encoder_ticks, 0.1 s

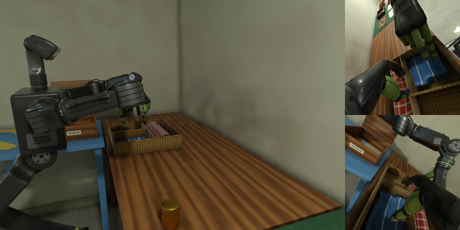R joints 106 30 -101 116 89 -31 16, 386 78 164, 6 24 -97, 23 94 24, 93, tips 15 -7 124, 24 101 126, 6 101 125, -10 40 66, -22 40 59. L joints 92 42 -78 86 109 -79 -40, 504 153 165, 1 12 -99, -10 99 12, 41, tips 15 -18 124, 24 -75 126, 6 -75 125, -10 -40 66, -21 -39 60. Torso joints 313. Base. Camera 122 -1147 488, 40 89 -24, 91 -42 -2
3259,2384,899,3369,3064,1694,2227,93,15,-7,124,24,101,126,6,101,125,-10,40,66,-22,40,59,3098,2528,1157,3031,3289,1144,1593,41,15,-18,124,24,-75,126,6,-75,125,-10,-40,66,-21,-39,60,313,0,0,2048

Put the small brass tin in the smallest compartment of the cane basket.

3304,2451,894,3410,3097,1650,2237,93,15,-8,125,24,101,126,6,101,126,-10,40,66,-21,40,59,3091,2577,1182,3026,3314,1170,1608,42,15,-19,124,24,-75,126,6,-75,125,-10,-40,66,-21,-39,60,313,0,0,2048
